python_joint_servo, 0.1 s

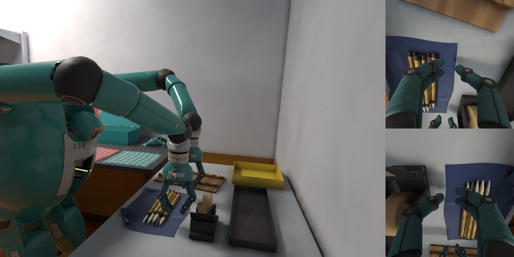R joints 101 43 -102 87 101 -64 -119, 500 -110 59, 0 0 -100, -100 1 0, 20, tips 0 -19 146, 12 18 147, -12 18 147. L joints 107 38 -111 84 -72 57 60, 506 87 60, 1 0 -100, 100 0 1, 20, tips 0 19 146, 12 -18 147, -12 -18 146. Torso joints 476. Base. Camera 640 -789 420, -15 98 -17, 99 15 5
right.servo_j([1.754, 0.752, -1.779, 1.510, 1.754, -1.110, -2.082])
right.gripper.move(0.020)
right.move_thumb(0.000, -0.019, 0.146)
right.move_index(0.012, 0.018, 0.147)
right.move_middle(-0.012, 0.018, 0.147)
left.servo_j([1.869, 0.660, -1.938, 1.463, -1.258, 1.003, 1.049])
left.gripper.move(0.020)
left.move_thumb(0.000, 0.019, 0.146)
left.move_index(0.012, -0.018, 0.147)
left.move_middle(-0.012, -0.018, 0.146)
torso.move(0.476)
base.move(0.000, 0.000, 0.000)

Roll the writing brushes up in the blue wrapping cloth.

right.servo_j([1.755, 0.753, -1.779, 1.513, 1.751, -1.108, -2.079])
right.move_thumb(0.000, -0.018, 0.146)
right.move_index(0.012, 0.018, 0.146)
right.move_middle(-0.012, 0.017, 0.147)
left.servo_j([1.870, 0.662, -1.939, 1.467, -1.261, 1.001, 1.052])
left.gripper.move(0.019)
left.move_thumb(0.000, 0.018, 0.146)
left.move_index(0.012, -0.017, 0.147)
